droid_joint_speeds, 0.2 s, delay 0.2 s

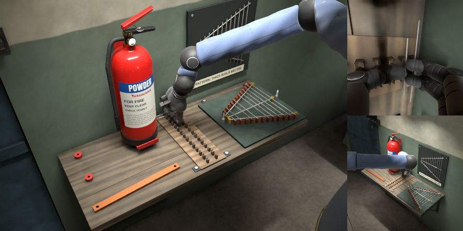R joints 67 72 -92 95 -51 -31 141, 751 -678 27, 36 -26 -89, 72 -52 45, 0, tips 0 -10 157, 15 11 160, -15 11 160. Torso joints 726. Base. Camera 289 333 925, 31 -71 -63, -92 -39 -2

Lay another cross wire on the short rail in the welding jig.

[0.01, 0.00, 0.01, -0.01, -0.02, 0.00, 0.00, 1.00, 0.000, 0.008, -0.005, 0.000, -0.007, -0.005, 0.000, -0.007, -0.005, 0.000, 0.000, 0.000, 0.00]
